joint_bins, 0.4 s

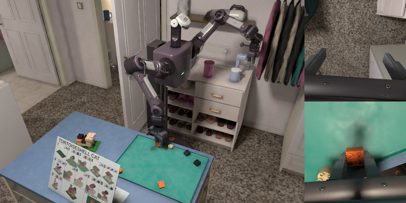R joints 5 123 -59 128 -30 2 31, 203 -455 866, 0 1 -100, -97 22 0, 30. L joints -29 147 32 89 -78 47 126, 492 322 1168, 0 0 -100, 0 100 0, 110. Torso joints 737. Base. Camera 883 -1459 2036, -48 67 -57, 82 57 -3

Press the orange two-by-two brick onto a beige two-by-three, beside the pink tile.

134 156 85 128 161 146 87 0 128 128 128 128 128 128 128 255 128 128 128 128
